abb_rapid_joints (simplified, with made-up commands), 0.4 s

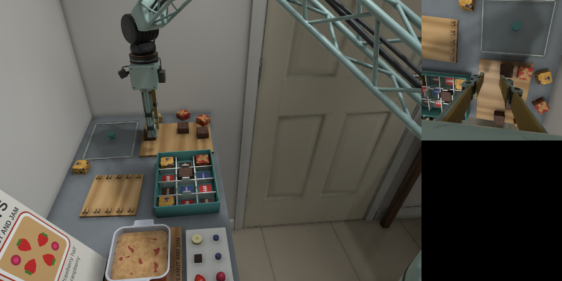R joints 49 56 70 3 58 -48, 660 -708 91, -1 9 -100, -5 -100 -9, 49. Torso joints 171. Camera 534 184 677, -7 -80 -59, -100 9 0
MoveAbsJ [49.3,55.8,70.0,3.3,58.3,-48.2], v10, fine, tool0;
g_MoveTo 49.0;
Set_torso [171.4];

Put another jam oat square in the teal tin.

MoveAbsJ [51.1,62.0,55.8,0.0,62.4,-47.1], v300, fine, tool0;
